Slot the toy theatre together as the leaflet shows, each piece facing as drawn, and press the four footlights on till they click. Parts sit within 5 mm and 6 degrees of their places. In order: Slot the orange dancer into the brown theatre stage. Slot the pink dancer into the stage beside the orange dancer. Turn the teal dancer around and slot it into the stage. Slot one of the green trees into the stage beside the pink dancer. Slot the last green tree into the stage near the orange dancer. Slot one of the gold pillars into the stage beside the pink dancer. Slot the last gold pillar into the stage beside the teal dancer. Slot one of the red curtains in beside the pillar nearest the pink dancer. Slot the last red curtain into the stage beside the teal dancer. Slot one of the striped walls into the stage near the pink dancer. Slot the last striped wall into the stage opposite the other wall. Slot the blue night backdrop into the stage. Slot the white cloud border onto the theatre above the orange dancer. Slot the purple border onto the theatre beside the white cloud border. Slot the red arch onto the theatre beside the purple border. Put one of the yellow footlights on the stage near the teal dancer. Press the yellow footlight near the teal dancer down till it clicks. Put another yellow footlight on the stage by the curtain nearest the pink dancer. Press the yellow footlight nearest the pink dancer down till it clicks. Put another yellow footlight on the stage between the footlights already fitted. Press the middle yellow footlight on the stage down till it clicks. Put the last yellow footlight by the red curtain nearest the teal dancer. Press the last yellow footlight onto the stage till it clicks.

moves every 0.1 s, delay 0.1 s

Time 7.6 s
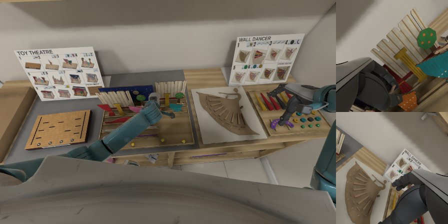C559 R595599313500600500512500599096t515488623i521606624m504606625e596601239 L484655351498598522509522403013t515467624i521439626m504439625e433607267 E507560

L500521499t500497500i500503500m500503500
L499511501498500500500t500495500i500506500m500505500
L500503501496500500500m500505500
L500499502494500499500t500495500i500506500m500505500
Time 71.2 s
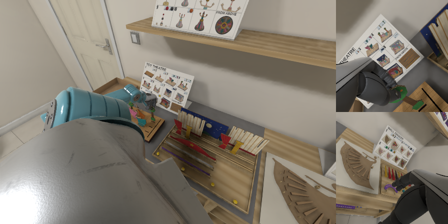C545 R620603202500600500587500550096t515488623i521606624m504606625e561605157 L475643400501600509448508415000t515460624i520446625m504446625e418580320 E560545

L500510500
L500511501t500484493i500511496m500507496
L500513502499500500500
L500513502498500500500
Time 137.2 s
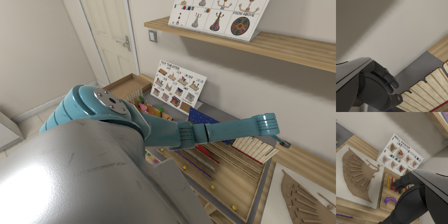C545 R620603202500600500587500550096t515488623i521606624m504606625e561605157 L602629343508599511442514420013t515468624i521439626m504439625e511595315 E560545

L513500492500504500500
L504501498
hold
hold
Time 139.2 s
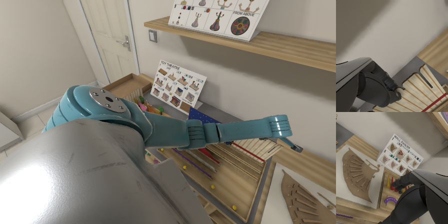C545 R620603202500600500587500550096t515488623i521606624m504606625e561605157 L609628339506599508437510423000t515461624i519448626m504447625e517590314 E560545

L500453499i502516494
L500453500
L500454500
L500456500
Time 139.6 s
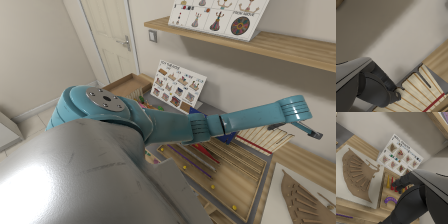C545 R620603202500600500587500550096t515488623i521606624m504606625e561605157 L609609339506599508437510423000t514462624i517449626m504449625e520586317 E560545

L500463500
L500473500
L500486500
hold
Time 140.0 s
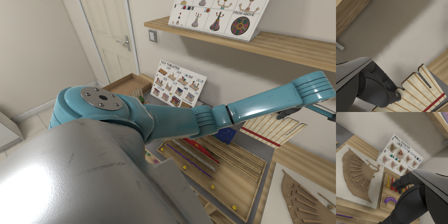C545 R620603202500600500587500550096t515488623i521606624m504606625e561605157 L609593339506599508437510423000t514462624i517449626m504449625e524579318 E560545

hold
hold
B501501507
B503501520
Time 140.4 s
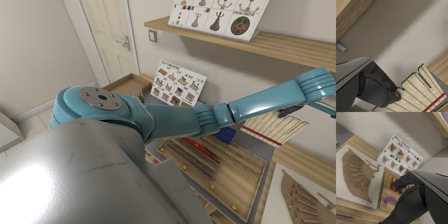C545 R620603202500600500587500550096t515488623i521606624m504606625e561605157 L609592339506600508437510423000t514462624i517449626m504449625e525579318 E560545

B506501534
Lt502480493m501504498 B508501546
B510502556
B511503564
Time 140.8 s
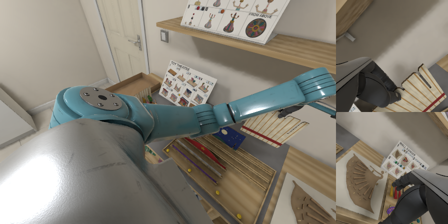C545 R620603202500600500587500550096t515488623i521606624m504606625e561605157 L609592339506600508437510423000t514462625i517449625m504449625e525579318 E560545

B512503569
B512503571
B512503571
B511502567
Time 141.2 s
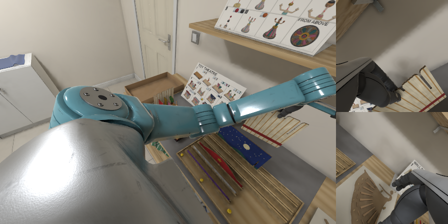C545 R620603202500600500587500550096t515488623i521606624m504606625e561605157 L609592339506600508437510423000t513463625i517450625m505448625e525579318 E560545

B510502561
B508502552
B507502541
B505501529
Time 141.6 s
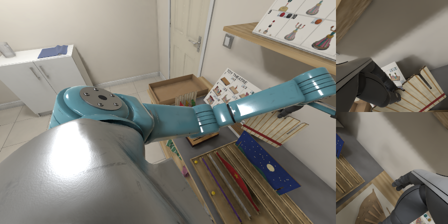C545 R620603202500600500587501550096t515488623i521606624m504606625e561605156 L609592339506600508437510423000t513463625i517450625m505448625e525579318 E560545

B503500515
hold
hold
Lt504479492
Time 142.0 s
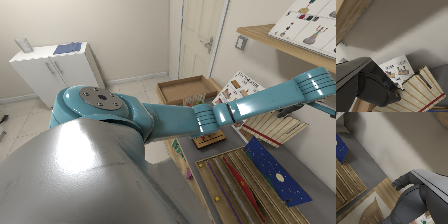C545 R620603202500600500587500550096t515488623i521606624m504606625e561605157 L609592339506600508437510423000t513463625i517450625m505448625e525579318 E560545

hold
hold
hold
E498500
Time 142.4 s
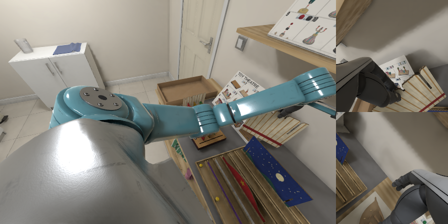C545 R620603202500600500587500550096t515488623i521606624m504606625e561605157 L609592339506600508437510423000t513463625i517450625m505448625e525579318 E560545

E481502
E452506
E421510
E402512
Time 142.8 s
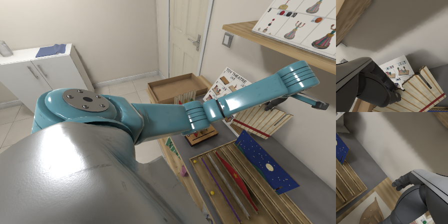C546 R623603217500600500580500560096t515488623i521606624m504606625e570605165 L595592352505600508446510416000t513463625i517450625m505448625e514579321 E553546

E402512
E423509
hold
hold
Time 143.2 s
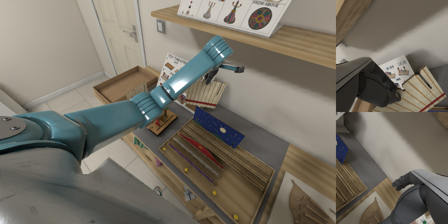C549 R618602266500600500551500586096t515488623i521606624m504606625e590604197 L542591380501600510483510402000t513463625i517450625m505448625e479578320 E530549

hold
hold
hold
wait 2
L493500500500496500500e495499503
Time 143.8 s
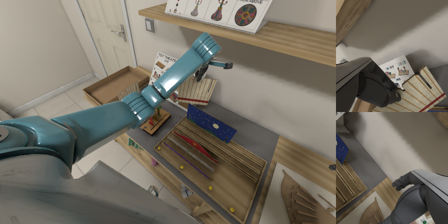C549 R617602271500600500548500588096t515488623i521606624m504606625e591604201 L535591381501600510487510401000t513463625i517450625m505448625e475578319 E528549

L486500500500491500500e490499505
L479500499499486499500e490501504
L474500499499483499500
L472500500499482499500
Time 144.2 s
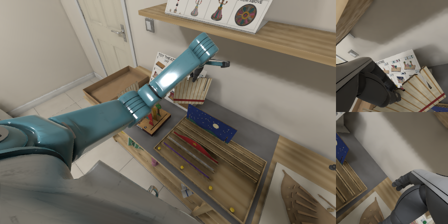C549 R617602271500600500547500588096t515488623i521606624m504606625e591604201 L529591381501600509502509400000t513463625i517450625m505448625e472578321 E528549

L472500500499481500500
L472500500499481500500
L472503499499481500500t504478491
L472513499499481499500
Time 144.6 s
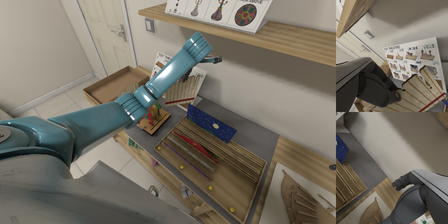C549 R617601271500600500547500588096t515488623i521606624m504606625e591604201 L516591381499600508530508405000t513463625i517450625m505448625e469580321 E528549

L472524499500481499500
L472532500500482500500
L472536500500482500500
L472538500500481499500
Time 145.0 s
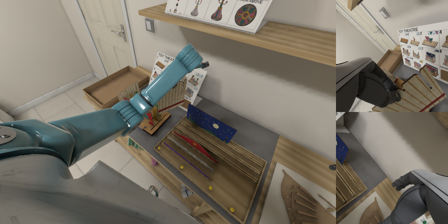C549 R617601271500600500547500588096t515488623i521606624m504606625e591604201 L504602381499600507555507417000t513462625i517450625m505448625e465585318 E528549

L472538500500481499500
L473537499499482499500e490511492
L475534499500484499500
L483529500500489500500
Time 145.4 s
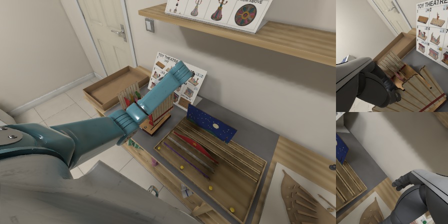C549 R617601271500600500547500588096t515488623i521606624m504606625e591604201 L492618381499600506576505435000t513462625i517450625m505448625e461591313 E528549

L492524500500495500500
L498513500500498500500
hold
L500500500
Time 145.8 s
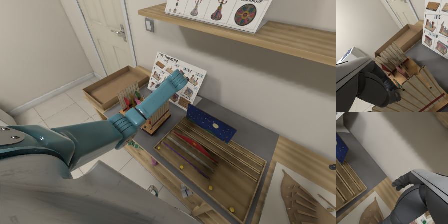C549 R617601271500600500547500588096t515488623i521606624m504606625e591604201 L488626381498600506581505442000t513462625i517450625m505448625e460594311 E528549

hold
L499500500
L495502502
L492505504
L493508504
L496508503
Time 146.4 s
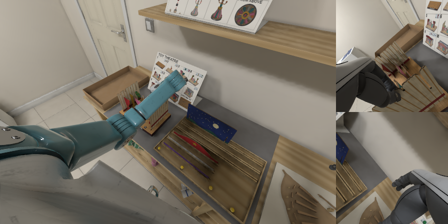C549 R617601271500600500547500588096t515488623i521606624m504606625e591604201 L487627381498600506581505442000t513462625i517450625m505448625e459594311 E528549

L498508501
L499509500
L500510500
L501510500
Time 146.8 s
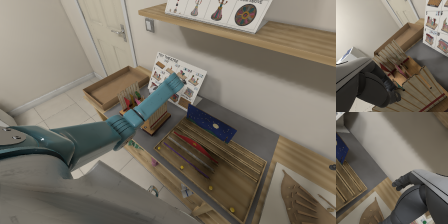C549 R617601271500600500547500588096t515488623i521606624m504606625e591604201 L485631382498600506581505441000t513462625i517450625m505448625e458595310 E528549

L501512499
L500512499500501501500
L500508500
L500503500500500500500
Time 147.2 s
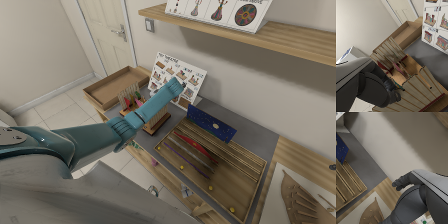C549 R617601271500600500547500588096t515488623i521606624m504606625e591604201 L486636382498600506581505441000t513462625i517450625m505448625e458596309 E528549

hold
hold
Lt502488496i502508497m500502499
L501503500t501500500i500499500m500501500
Lt500501500m500499500
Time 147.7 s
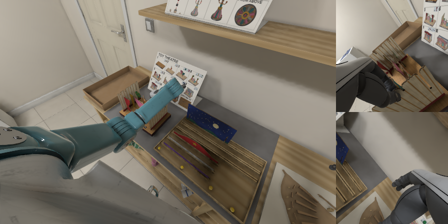C549 R617601271500600500547500588096t515488623i521606624m504606625e591604201 L486636382498600506581506441000t513463625i518450625m505448625e459596309 E528549

L500502500t500501500i499498501m500498500
L500501500t500501500i499496501m500497500
L500498500t501501499i499495500m500496500
L500487500t501505499i500490499m500493500
